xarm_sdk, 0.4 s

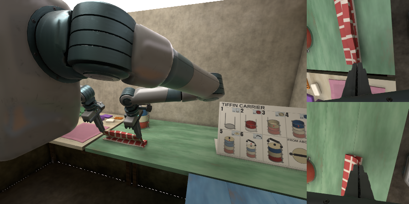R 502 -122 87, 41 -1 -91, -91 2 -41, 2. L 507 122 87, 41 -1 -91, -91 2 -41, 2. Base. Camera -157 -401 437, 93 28 -22, 29 -96 2
right.set_servo_cartesian([501.7, -122.3, 87.4, -155.7, -0.1, -91.3])
right.set_gripper_position(11)
left.set_servo_cartesian([506.8, 122.2, 87.2, -155.9, 0.0, -91.3])
left.set_gripper_position(11)
base.move(0.0, 0.0, 0.0)

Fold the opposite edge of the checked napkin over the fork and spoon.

right.set_servo_cartesian([461.2, -121.5, 32.3, -151.9, 0.1, -91.3])
right.set_gripper_position(0)
left.set_servo_cartesian([466.2, 122.6, 32.2, -152.0, 0.2, -91.3])
left.set_gripper_position(3)
base.move(0.2, 0.1, 0.0)
